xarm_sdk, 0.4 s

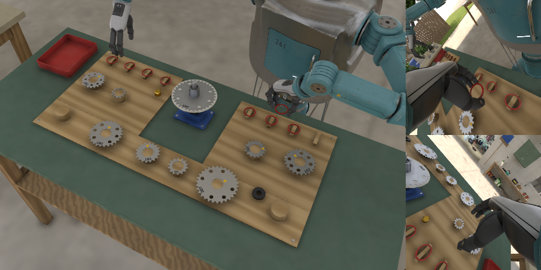R 528 -427 189, 0 0 -100, 94 35 0, 76, tips 15 2 125, 23 92 125, 6 92 125. L 385 103 120, 1 5 -100, 14 99 5, 38, tips 15 -19 124, 24 -72 125, 6 -73 125. Base. Camera 1150 370 960, -49 -37 -79, -62 79 2
right.set_servo_cartesian([527.9, -427.2, 188.5, 179.9, 0.3, 110.2])
right.set_gripper_position(672)
right.move_thumb(15.4, 1.5, 124.6)
right.move_index(23.5, 92.4, 125.3)
right.move_middle(6.1, 92.4, 125.0)
left.set_servo_cartesian([384.8, 103.3, 120.3, 177.1, 0.1, 171.6])
left.set_gripper_position(337)
left.move_thumb(15.0, -19.5, 124.2)
left.move_index(24.0, -71.9, 125.4)
left.move_middle(6.1, -73.2, 124.9)
base.move(0.0, 0.0, 0.0)

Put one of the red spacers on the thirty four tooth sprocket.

right.set_servo_cartesian([527.8, -427.3, 188.9, 179.9, 0.2, 110.2])
right.set_gripper_position(677)
right.move_thumb(15.3, 0.8, 124.4)
right.move_index(23.4, 92.3, 125.2)
right.move_middle(6.0, 92.2, 125.0)
left.set_servo_cartesian([422.6, 11.4, 156.9, 174.7, 0.8, 176.7])
left.set_gripper_position(204)
left.move_thumb(17.0, -22.5, 124.2)
left.move_index(23.6, -69.2, 125.9)
left.move_middle(6.1, -72.6, 124.7)
